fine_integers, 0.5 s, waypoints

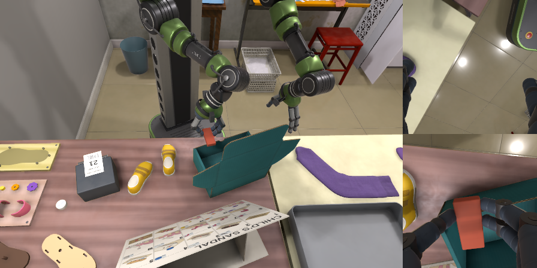R 511 -152 135, 2 3 -100, 26 97 4, 26, tips 0 -24 145, 12 19 146, -12 20 146. L 551 163 103, 0 0 -100, -100 0 0, 126, tips 0 75 145, 12 -74 147, -12 -74 147. Base. Camera 946 -439 795, -52 31 -79, 47 88 4
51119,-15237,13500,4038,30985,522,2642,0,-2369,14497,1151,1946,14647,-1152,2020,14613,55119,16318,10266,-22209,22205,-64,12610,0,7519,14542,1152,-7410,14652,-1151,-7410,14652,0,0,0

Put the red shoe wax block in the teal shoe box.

51620,-15614,13117,4050,31063,559,1177,0,-1123,14092,1151,1005,14355,-1152,1071,14314,55679,15938,9886,-22228,22230,62,12610,0,7519,14542,1151,-7410,14652,-1152,-7410,14652,6615,-4207,1641
